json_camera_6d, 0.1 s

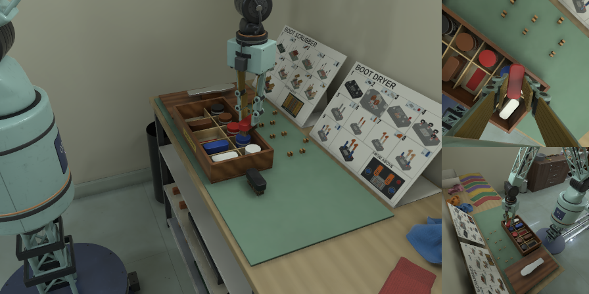R 90 -101 1160, 2 83 56, 79 34 -52, 33. Base. Camera 1525, 0 -83 -56
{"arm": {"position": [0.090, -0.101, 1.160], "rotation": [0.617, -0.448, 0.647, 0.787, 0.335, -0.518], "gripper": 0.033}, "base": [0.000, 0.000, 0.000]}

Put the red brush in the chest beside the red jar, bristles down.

{"arm": {"position": [0.050, -0.108, 1.172], "rotation": [0.727, -0.387, 0.568, 0.687, 0.412, -0.598], "gripper": 0.000}, "base": [0.000, 0.000, 0.000]}
